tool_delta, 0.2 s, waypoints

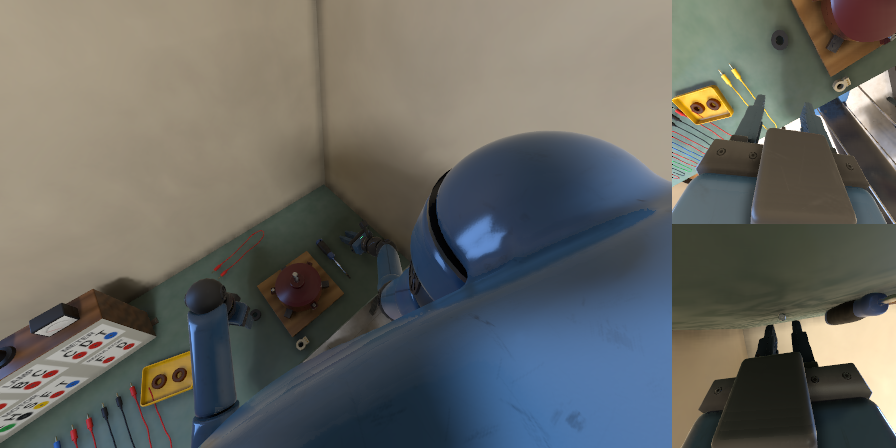R 40 920 563, -64 51 57, -67 -1 -74, 24. L -278 755 176, 0 100 0, 99 0 -13, 52. Base. Camera 951, 0 83 56, 100 0 0

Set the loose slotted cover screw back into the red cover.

R506500511500500499500 L500500500501500501500 B500500500
